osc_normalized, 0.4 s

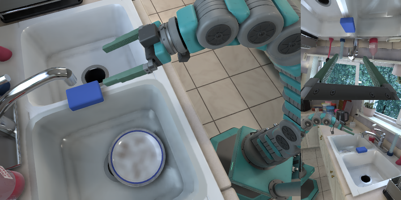R 646 154 1115, 81 41 -43, -45 89 0, 80. Camera 458 371 1496, 17 -39 -90, -94 -35 -2

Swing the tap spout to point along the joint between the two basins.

done
